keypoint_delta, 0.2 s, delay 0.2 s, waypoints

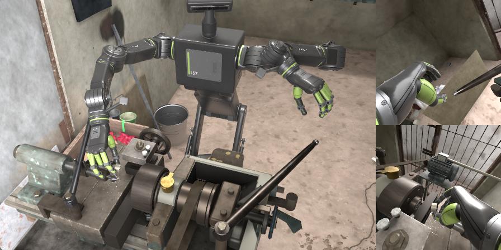R -264 790 727, 34 91 -25, -24 -17 -96, 6, tips 15 36 124, 20 71 126, 5 42 112, -12 92 122, -27 91 109. L 358 666 811, 30 91 -30, -62 42 66, 47, tips 15 -16 124, 21 -77 125, 3 -78 125, -12 -79 122, -27 -80 109. Camera 1940, -3 66 76, 100 4 0

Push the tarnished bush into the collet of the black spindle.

R511518492537479484532485497t503515495i500486496m500499500r500500500l500501499 L500500500497502503503498498t500500500i501500500m500500500r500500500l500500500
